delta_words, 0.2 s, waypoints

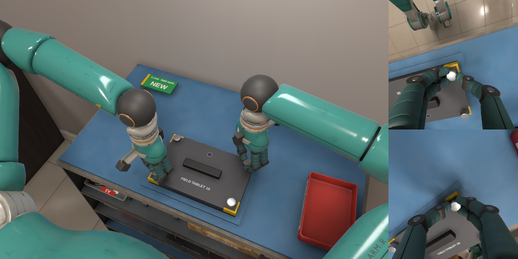R 109 648 402, 0 100 0, 52 0 -86, 9, tips 0 -12 145, 12 13 146, -12 15 147. L -119 648 376, 1 100 1, -73 0 69, 9, tips 0 13 145, 12 -14 146, -12 -12 146. Base. Camera 700, -3 79 61, 100 4 0

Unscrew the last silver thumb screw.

R up 1 cw 4 open 1t500498500i500502500m500502500 L right 0 cw 4 open 1t500502500i500498500m500498500 B500500500
